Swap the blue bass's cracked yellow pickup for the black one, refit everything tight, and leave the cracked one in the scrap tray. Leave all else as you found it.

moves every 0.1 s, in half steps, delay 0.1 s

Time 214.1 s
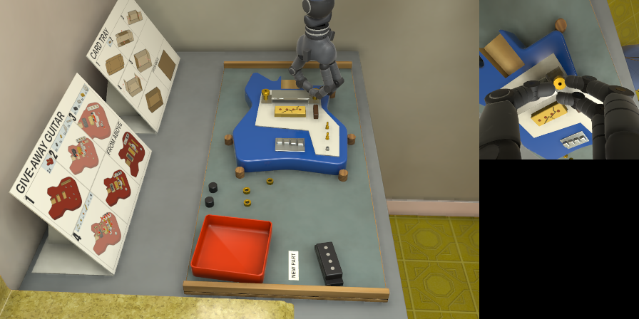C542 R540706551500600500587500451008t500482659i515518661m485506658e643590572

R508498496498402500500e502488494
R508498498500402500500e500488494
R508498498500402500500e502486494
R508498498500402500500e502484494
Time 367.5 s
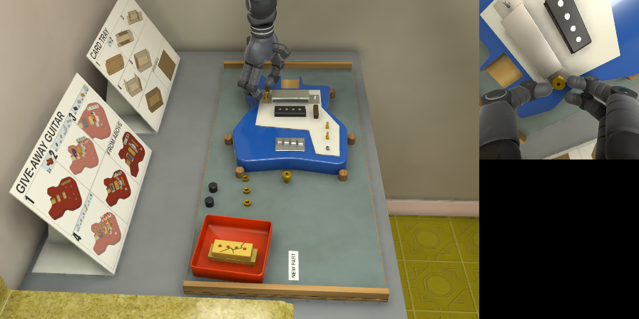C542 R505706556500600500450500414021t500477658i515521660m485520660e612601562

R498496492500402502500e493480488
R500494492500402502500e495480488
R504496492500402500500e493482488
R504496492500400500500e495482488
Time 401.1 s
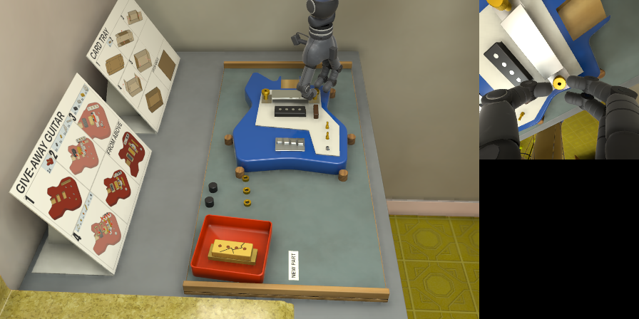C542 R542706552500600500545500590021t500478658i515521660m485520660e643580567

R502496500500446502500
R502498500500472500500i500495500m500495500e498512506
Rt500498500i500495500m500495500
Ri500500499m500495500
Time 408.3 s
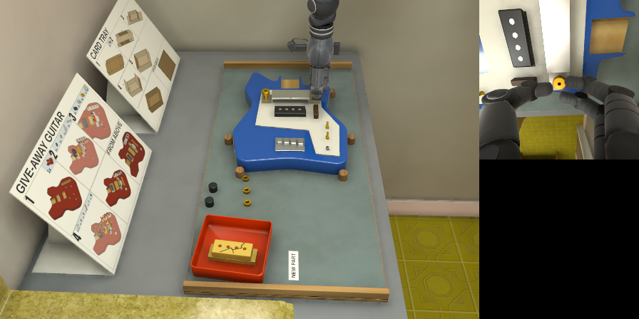C542 R542706552500600500521500598013t500478659i515518660m485509660e644582569

R500496494500558500500t500506498i500496499m500499498
R498496492502582500500t500502500i500500501m500499500
R498496492502592500500t500501500i500499500m500500501e492520508
R496498492500596500500t500503499i500497499m500498500e494520508
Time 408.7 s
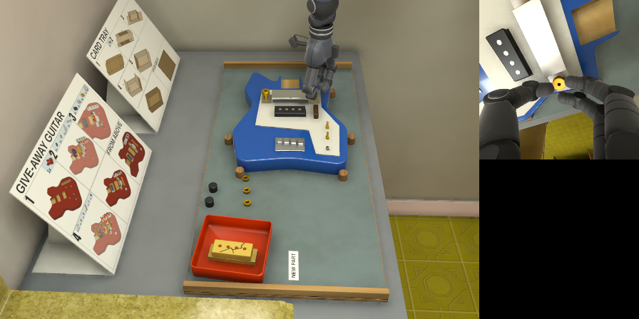C542 R542706552500600500564500577010t500481658i515518660m485508659e644586571

R496498492500598500500t500505497i500495497m500497498e492522508
R496498494500598500500t500506497m500496498e493526510
R496498494500598500500t500507497i500494497m500496498
R496498496500598498500e492522508
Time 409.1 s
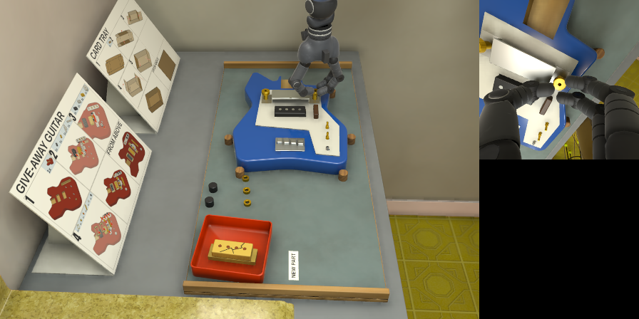C542 R541706551500600500600500505008t500481658i515519660m485505658e644590573

R496498496500598498500
R496498496502596500500i500493497
R496498496502598500500e494520506
R496498498500598500500
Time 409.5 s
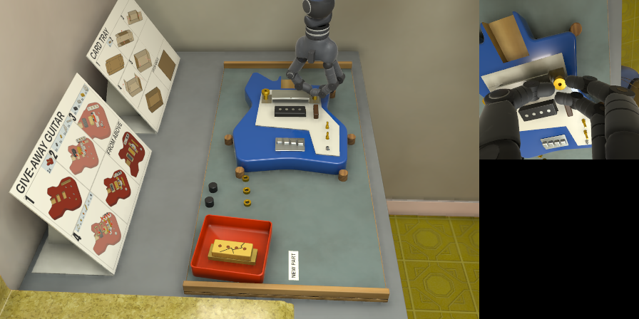C542 R539706552500600500577500436007t500482658i515519661m485503657e643594574

R496498498500596500500
R496498500500598498500e494520506
R496498500500598498500
R498498500502598500500e496520506
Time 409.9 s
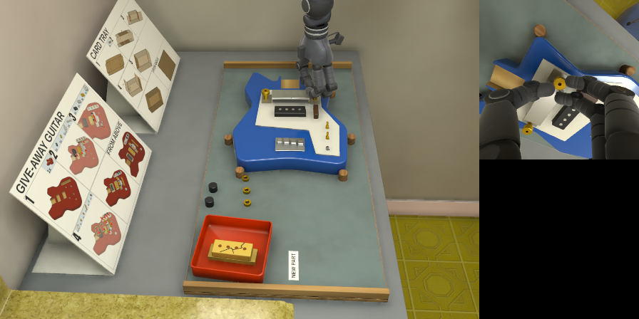C542 R539706553501600500514500401007t500482658i515519661m485503657e642597575

R498498500502598500500
R498498500500596500500e500518506
R498498502500596500500
R500498502502598500500e502516506
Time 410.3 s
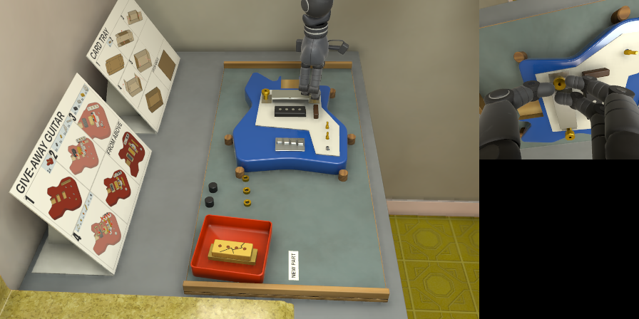C542 R539706554500600500452500412007t500481659i515519661m485503657e643601576

R500498500502598500500
R502498500500596500500
R502500500500596500500e506518508
R502500500500592500500t500505497i500495498
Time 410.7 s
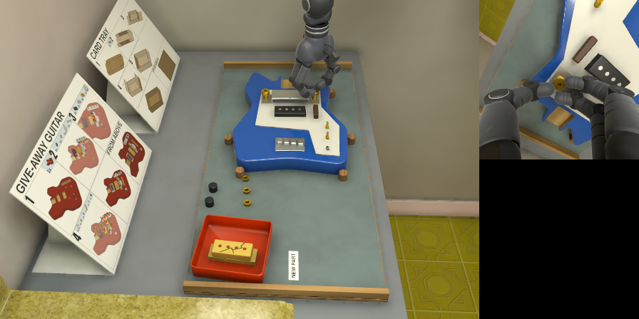C542 R540706554500600500406500467007t500481659i515518661m485503657e644604578

R502498498500566500500t500502499i500498499e502498500
R500498498500536500500t500499500i500501500m500501500
R498498498502506500500t500498500i500503500m500502500
R498498498500478500500t500497500i500504500m500504500
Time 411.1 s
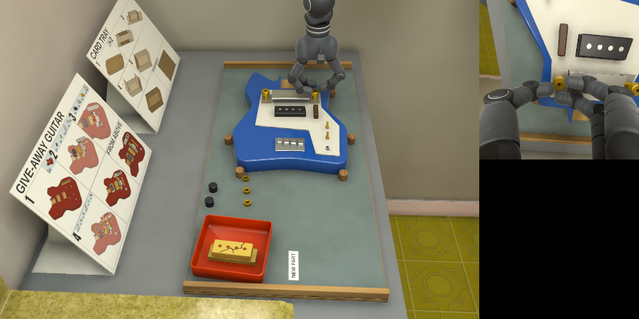C542 R540706554500600500400500507009t500480659i515519660m485504657e644603578

R496498496500444502500t500496500i500505500m500505500e496494496
R496496496500416502500t500496500m500514502
R496494496500404500500t500499500i500500499m500514502e492488494
R496496494500402500500t500501500i500498500m500511502
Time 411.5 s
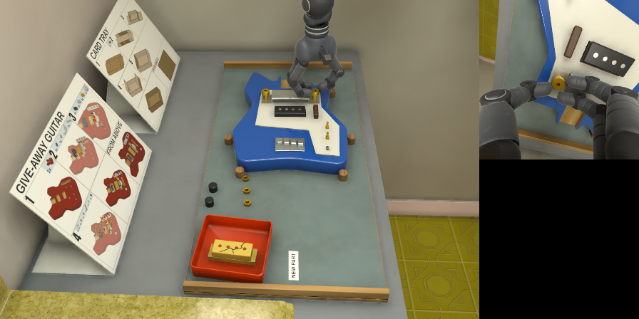C542 R540706554500600500408500462020t500476659i515523660m485512658e643601577

R496498494500402500500i500498500e492488494
R498498494500404500500m500502501
R498496492500402502500e494486494
R501496490498402502500e496486494
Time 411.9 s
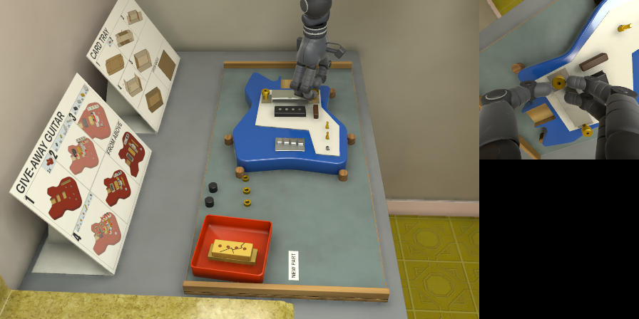C542 R539706553500600500457500409021t500477659i515521660m485520660e642597575

R501496490500402500500m500501500e494484492
R502496492500404500500e494490494
R502496492500404500500e498486494
R504498492500402500500e500486494
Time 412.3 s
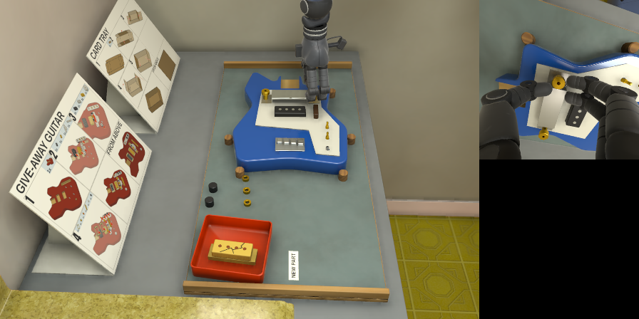C542 R539706552500600500538500408022t500477659i515521660m485521660e642593573

R504496492500402502500e500488494
R506496492498402502500e502488496
R508496494498402500500e498486494
R506496496500404500500e500486494
